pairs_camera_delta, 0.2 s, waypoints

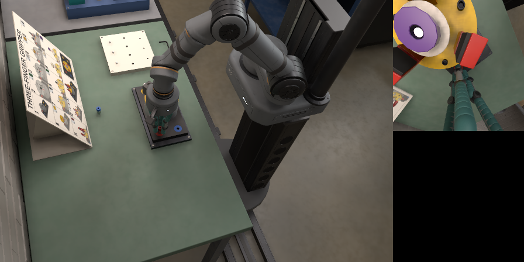R -126 -10 1300, -13 55 82, 92 -23 30, 15. Base. Camera 1138, 12 -56 -82

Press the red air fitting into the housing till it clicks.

position x=-1 y=+5 z=+8 rotation rx=-0.1 ry=-0.2 rz=+0.0 grip=-7
